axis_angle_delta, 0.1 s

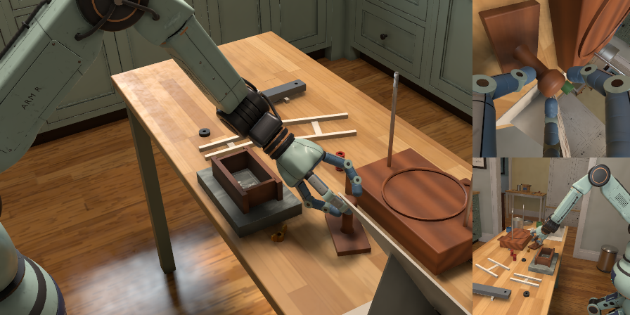R 587 -22 78, 58 -53 -62, 46 -41 78, 43, tips 0 -29 146, 25 15 145, -27 16 145. Base. Camera 221 -783 779, 18 80 -57, 96 -27 -8

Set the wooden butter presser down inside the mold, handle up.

position: 0.1 -0.1 -0.1; rotation: -0.02 -0.60 0.80 0.1; gripper: 4.8; thumb: 0.0 -0.3 0.1; index: 0.2 0.2 0.1; middle: -0.1 0.0 0.1
base: 0.0 0.0 0.0
